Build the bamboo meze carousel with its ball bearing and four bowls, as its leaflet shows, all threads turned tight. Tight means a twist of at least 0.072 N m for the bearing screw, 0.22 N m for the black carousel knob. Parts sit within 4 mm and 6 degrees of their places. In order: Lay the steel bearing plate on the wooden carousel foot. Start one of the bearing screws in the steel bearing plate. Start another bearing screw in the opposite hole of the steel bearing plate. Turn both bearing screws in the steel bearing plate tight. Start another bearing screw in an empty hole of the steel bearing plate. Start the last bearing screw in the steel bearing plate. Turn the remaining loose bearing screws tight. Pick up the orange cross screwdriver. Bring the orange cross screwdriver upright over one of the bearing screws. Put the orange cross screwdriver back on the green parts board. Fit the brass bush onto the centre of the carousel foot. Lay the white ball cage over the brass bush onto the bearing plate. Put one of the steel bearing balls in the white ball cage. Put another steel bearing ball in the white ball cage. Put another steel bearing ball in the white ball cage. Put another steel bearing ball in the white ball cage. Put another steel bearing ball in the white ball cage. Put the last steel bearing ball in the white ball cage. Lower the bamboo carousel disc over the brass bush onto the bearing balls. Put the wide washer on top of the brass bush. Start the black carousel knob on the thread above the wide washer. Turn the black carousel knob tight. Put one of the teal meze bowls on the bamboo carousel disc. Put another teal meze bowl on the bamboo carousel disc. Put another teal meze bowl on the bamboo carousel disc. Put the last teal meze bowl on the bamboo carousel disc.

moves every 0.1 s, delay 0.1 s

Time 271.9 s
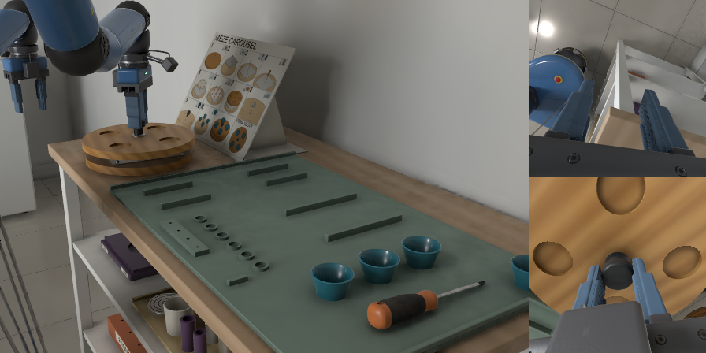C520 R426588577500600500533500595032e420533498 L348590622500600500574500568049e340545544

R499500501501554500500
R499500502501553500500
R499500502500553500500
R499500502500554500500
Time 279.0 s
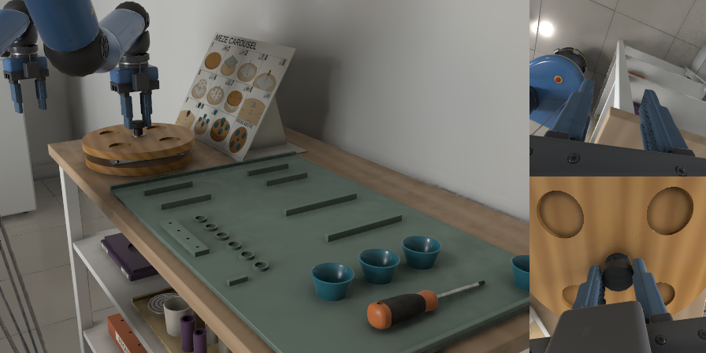C520 R425588577500600500415500447032e420533498 L348590623500600500574500568049e340545544

hold
R500499500500501500512
hold
hold
hold
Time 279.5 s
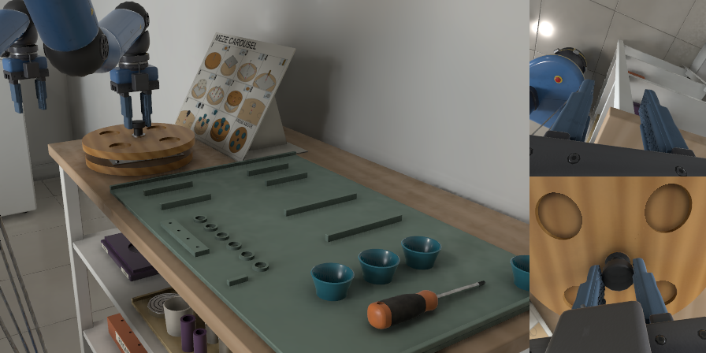C520 R425588577500600500415500447044e420533498 L348590623500600500574500568049e340545544

R500498500500501500500
R500493499
R500488499
R500486499
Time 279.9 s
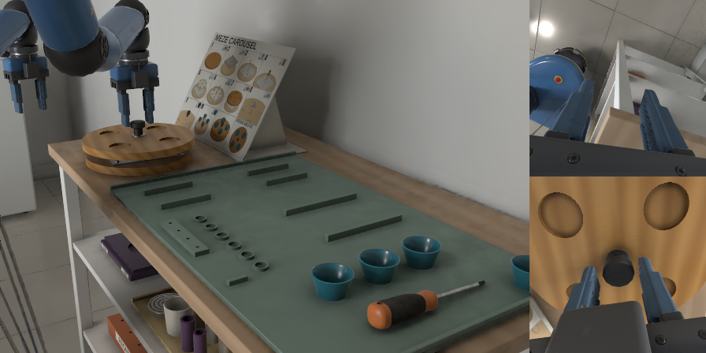C520 R425585577500600500414500448044e420533498 L348590623500600500574500568049e340545544

R500487500
R500492500
hold
hold
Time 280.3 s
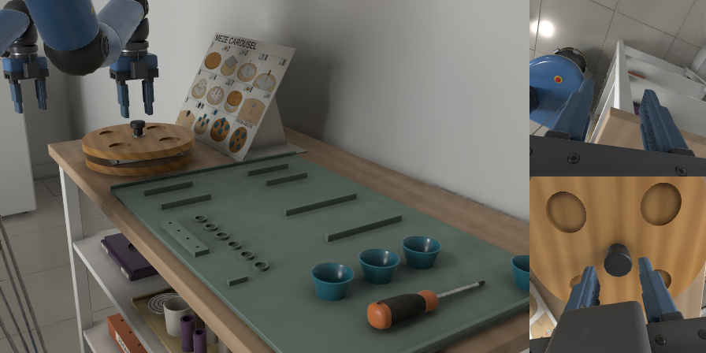C520 R425582577500600500414500448044e420533498 L348590623500600500574500568049e340545544

hold
B499496500
B498485500
B497472500
B497462500
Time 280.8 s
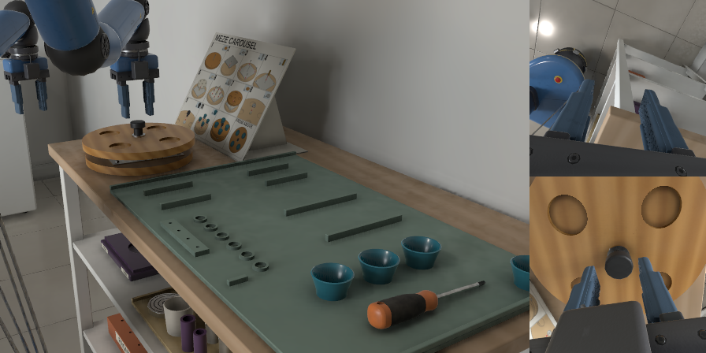C520 R427582575500600499414500448044e424533493 L350591620500600499574500568049e344545540

B496460500
B497465500
B498477500
hold
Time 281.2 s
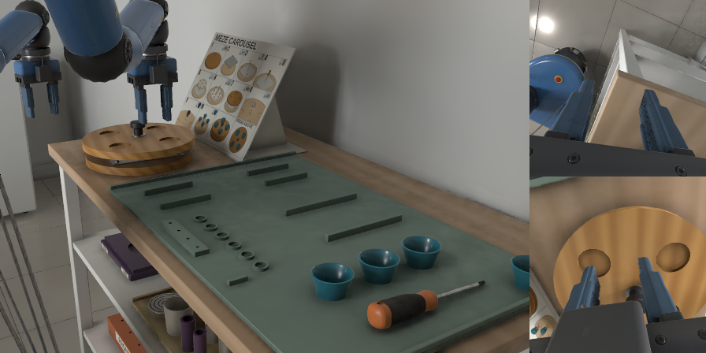C520 R442581560499600501414500448044e435533482 L364589605499600501574500568049e354545528

R493501507
hold
hold
hold
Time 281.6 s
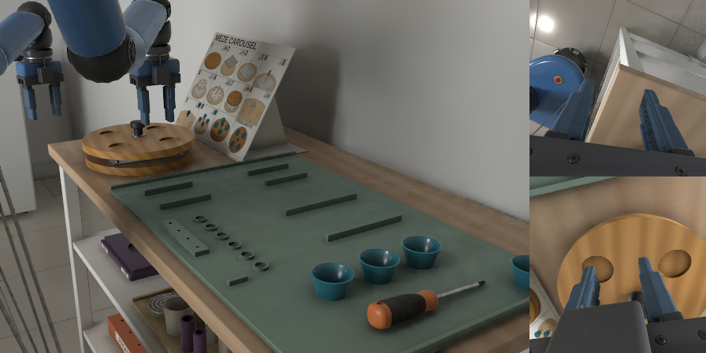C520 R438582563500600500415500448044e434533483 L361591608500600499574500568049e354545529

hold
hold
hold
hold
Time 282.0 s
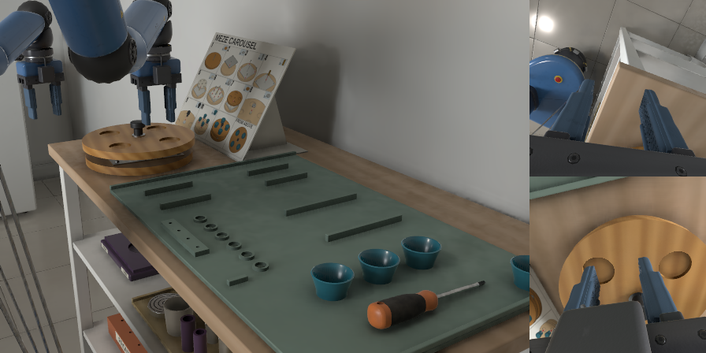C520 R441581561500600500414500448044e435533482 L363589606499600500574500568049e354545528

hold
R517501488501495500503 B500500500
R537502473503490500515
R545503463503488499500
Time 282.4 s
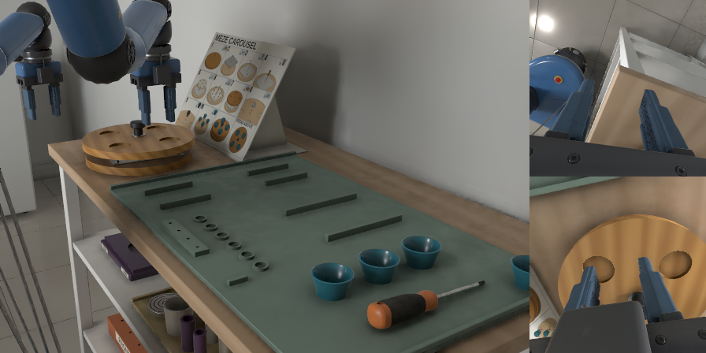C520 R445582558500600501417501444044e437536477 L362590607500600499574500568049e354545529

R546503461503487498526
R544503460503487498500
R541503460503487497518
R539504459502488496500
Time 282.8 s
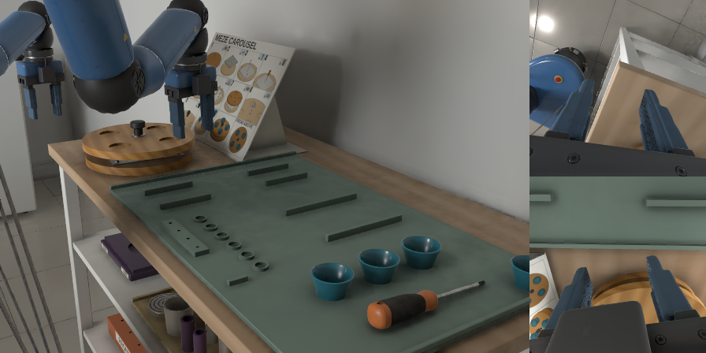C520 R466583541501600507430506429072e441543460 L363590606500600500574500568049e354545528

R539504457501489496500
R538503454501490496500
R537503453501490496500
R535504452501490495500
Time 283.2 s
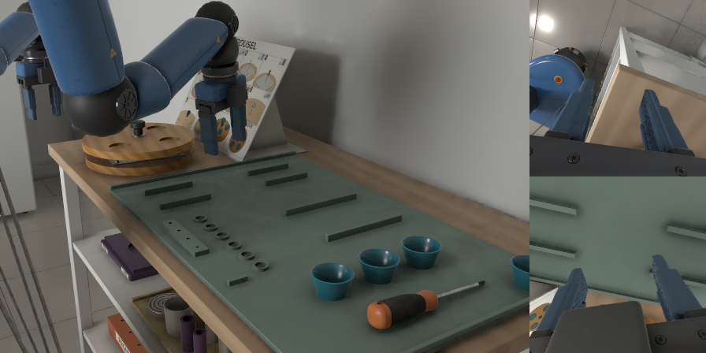C520 R482585521506599511444512418072e440547446 L363590607500600500574500568049e354545529

R533504451501491494500
R531503449500491494500
R530503448499492494500
R528503448498492493500
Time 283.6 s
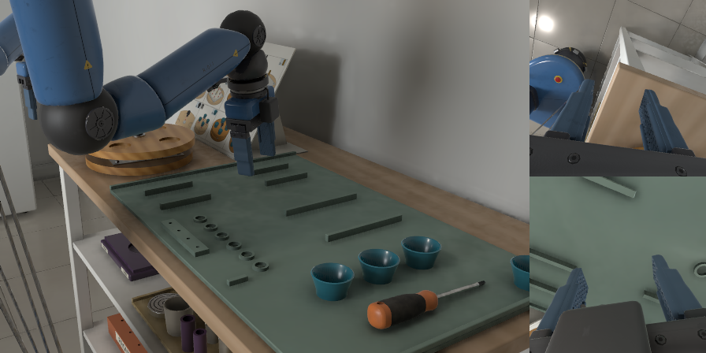C520 R497586499511598514458517411072e435548435 L363590607500600500574500568049e354545528

R526503446497492493500
R525504445496493493500
R523504444496493493500
R521503443495493493500
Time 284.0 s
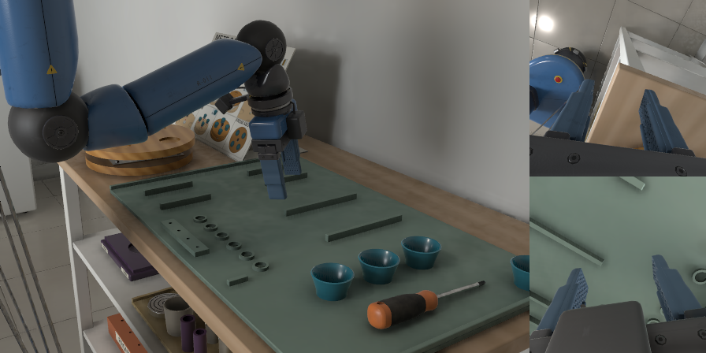C520 R509588475520597512471518406072e428548430 L363590607500600500574500568049e354545528

R520503443494493493500
R517504442493493494500
R515504441492493494500
R513504440491492494500
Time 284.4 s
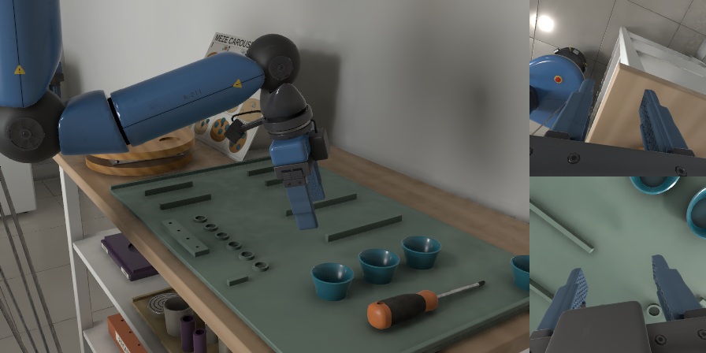C520 R517589449528596507483512402072e423548430 L363590607500600500574500568049e354545528

R511505443490492495500
R507509459492494496500
R504513476495497498500
R502510489497499499500
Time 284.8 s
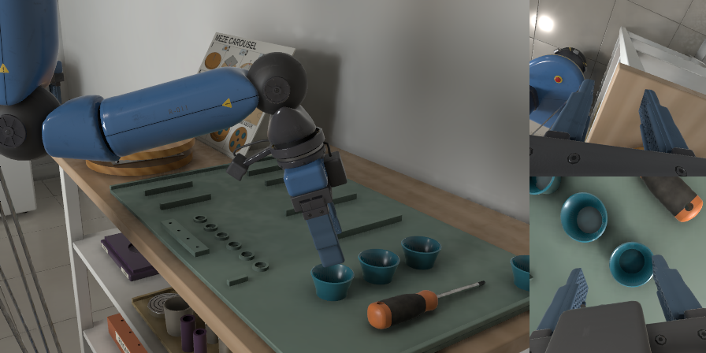C520 R521592428534594500495502400072e422548432 L363590607500600500574500568049e354545528

hold
hold
R500499500500500500500
hold
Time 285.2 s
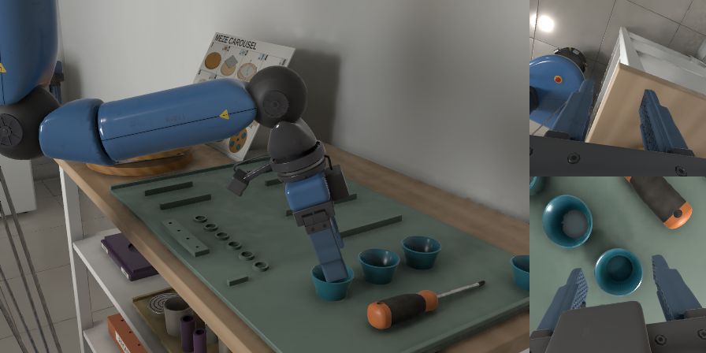C520 R521594427534594498495500400072e422548432 L363590607500600500574500568049e354545528

R500501500
R501507501
R501514501
R501516501
R500514500
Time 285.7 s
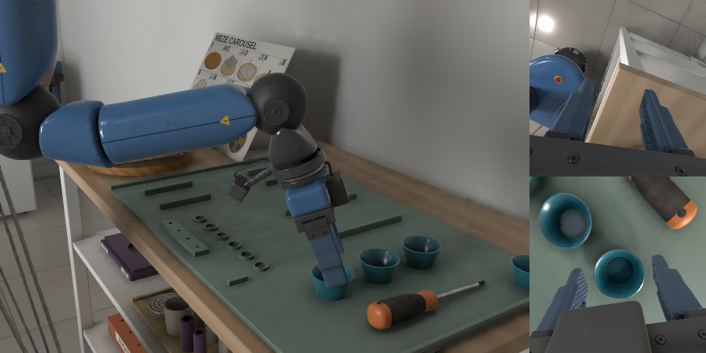C520 R521598427534594498495500400072e422548432 L363590607500600500574500568049e354545528

R500508500
hold
hold
R500500500500500500479
hold
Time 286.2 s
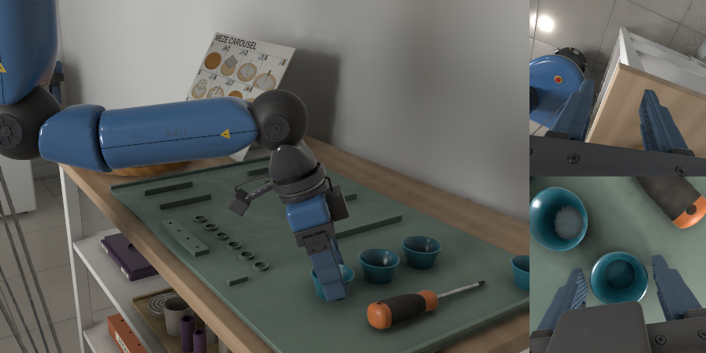C520 R521601427534594498495500400072e421548432 L363590607500600500574500568049e354545528

hold
R500499500
hold
hold
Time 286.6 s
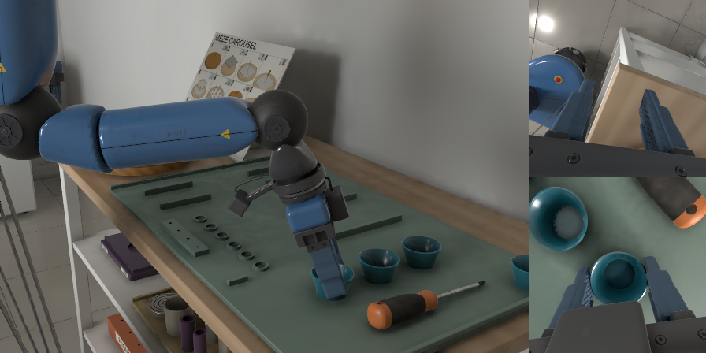C520 R521601427534594498495500400056e421548432 L363590607500600500574500568049e354545528

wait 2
R500488500
R500476504500499500500
R499476522500493500500
R498482542500486500500
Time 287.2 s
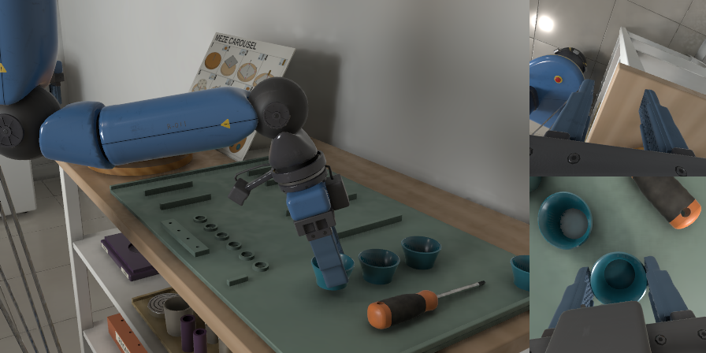C520 R521595429534594499497500400056e422548432 L363590607500600500574500568049e354545528

R496489555500482500500
R495495561501480500500
R493496564501480500500
R490496564501480501500
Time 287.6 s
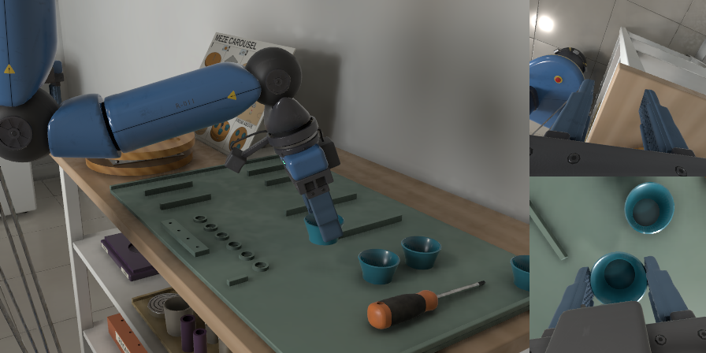C520 R519590454534594508525499403056e424548429 L363590607500600500574500568049e354545528

R488497563501480501500
R486497562501480500500
R483497562501481500500
R481497562500482500500
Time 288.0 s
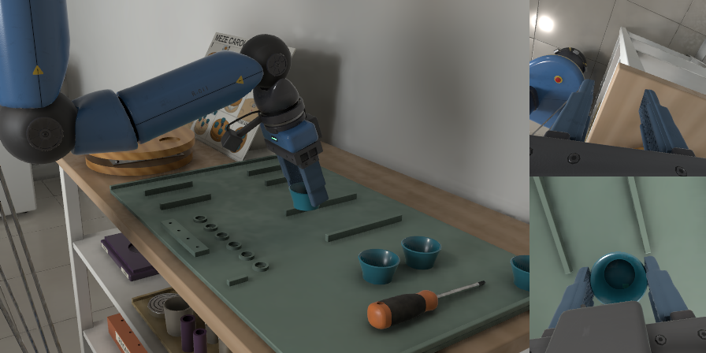C520 R513589482529594517552500415056e430548431 L363590607500600500574500568049e354545528

R480497561500482501500
R478497560501482501500
R476497559501483500500
R474497558501484500500
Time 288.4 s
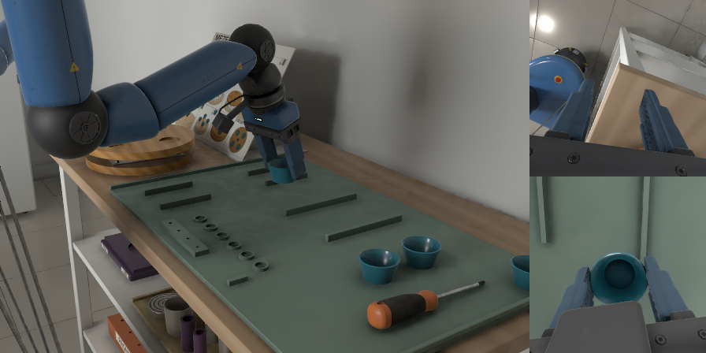C520 R504588509523594524573500432056e437548438 L363590607500600500574500568049e354545528

R472497557501485501500
R470497556500486501500
R468496555500486500500
R467496555501486500500
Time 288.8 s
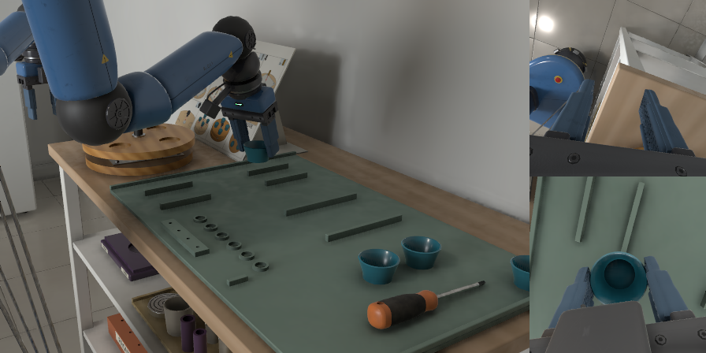C520 R491586534517594529586500449056e442546450 L363590607500600500574500568049e354545528

R465497553501487500500
R463497551500488500500
R461497550500488501500
R459497549501488501500
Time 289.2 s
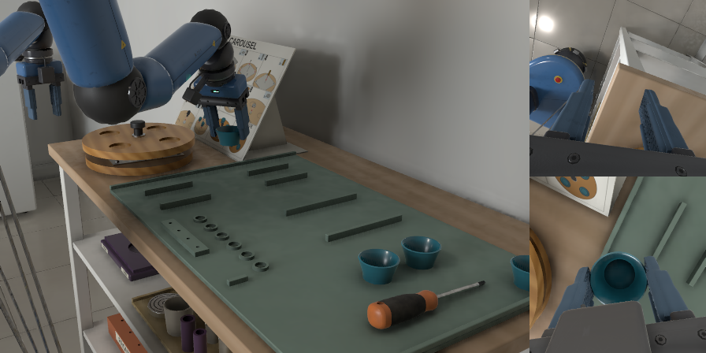C520 R475585557512594532594499467056e442541466 L363590607500600500574500568049e354545528

R458497547501489500500
R457496546500489500500
R455496545500489500500
R453496543501490501500
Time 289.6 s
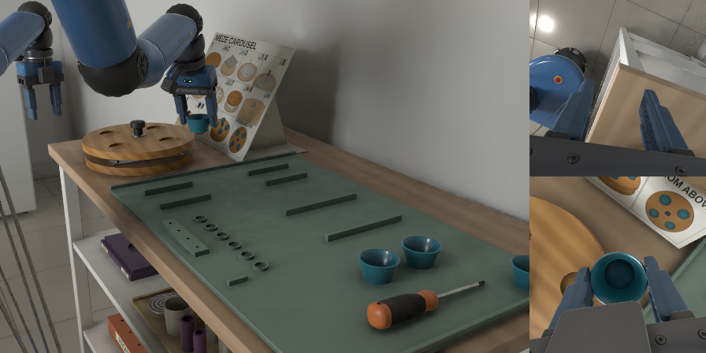C520 R456584578506594533599500484056e439533482 L363590607500600500574500568049e354545528

R452497540501491501500
R454498537500491500500
R466504526500493500500
R479509515501496500500
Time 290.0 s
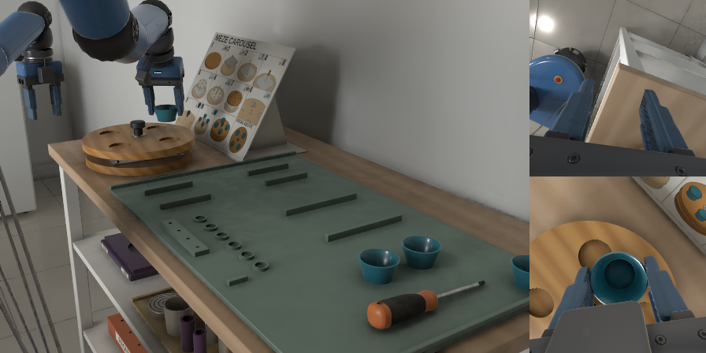C520 R434584595501594533600500498056e432522496 L363590607500600500574500568049e354545528

R491507506
R498502501
hold
hold
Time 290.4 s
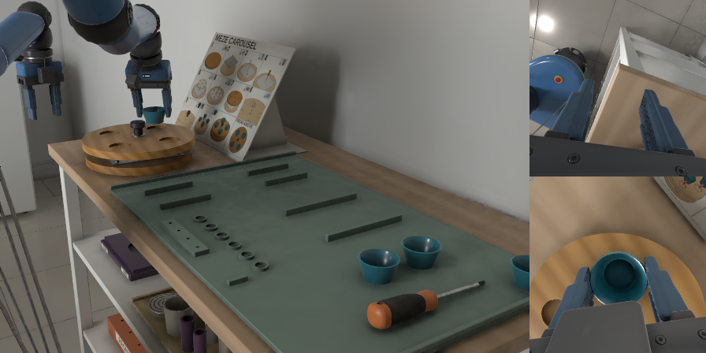C520 R432586597500594534600500500056e431520498 L363590607500600500574500568049e354545528

hold
hold
hold
R501499501
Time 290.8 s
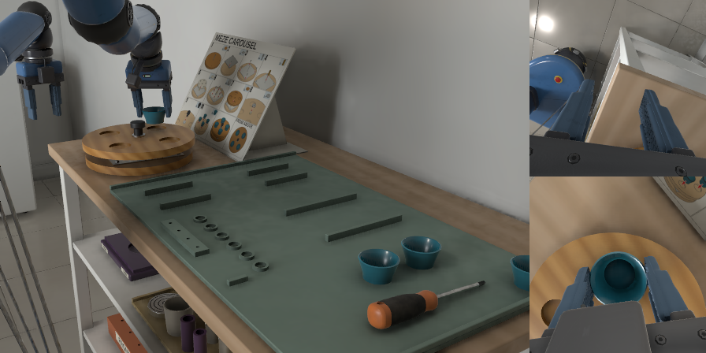C520 R432586597500594534600500500056e431520498 L363590607500600500574500568049e354545528

hold
hold
R500500499
hold
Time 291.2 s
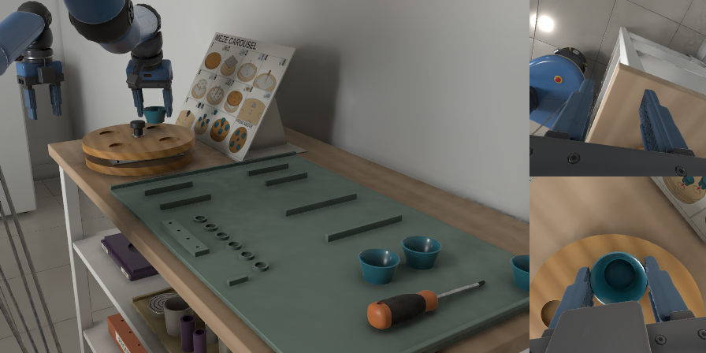C520 R432586597500594534600500500056e432520498 L363590607500600500574500568049e354545528

R501502499
R502507498
R501510497
R500509498
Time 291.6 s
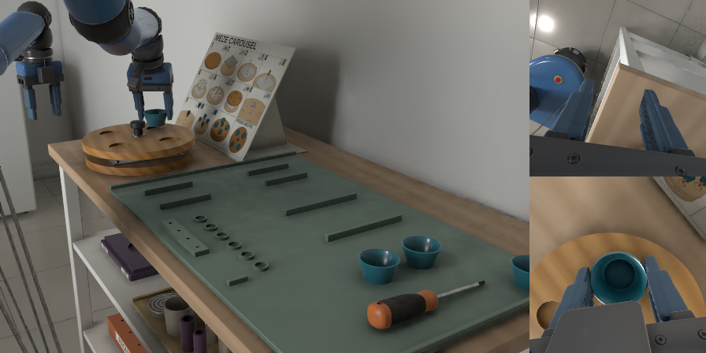C520 R432589597500594534600500500056e432520498 L363590607500600500574500568049e354545528

R500506500
R499504500
R499502500
R499501500
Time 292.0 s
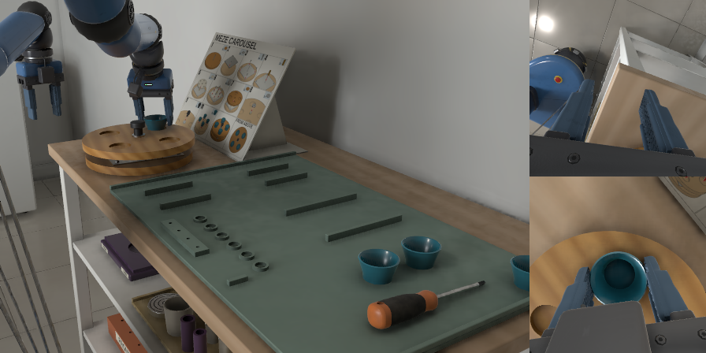C520 R432591597500594534600500500056e432519498 L363590607500600500574500568049e354545528

hold
hold
hold
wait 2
R500499499
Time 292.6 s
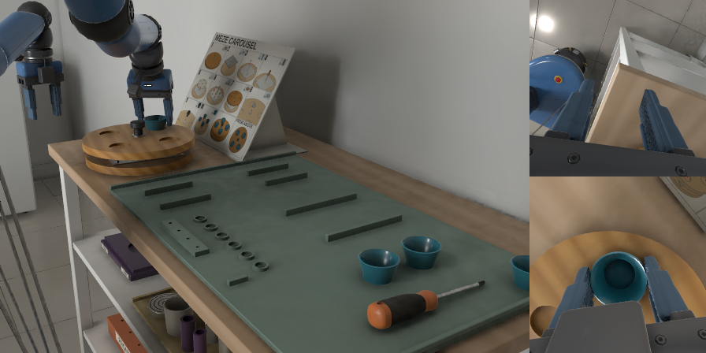C520 R432591597500594534600500500056e432519498 L363590607500600500574500568049e354545528

hold
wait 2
R500500500500500500514
hold
hold
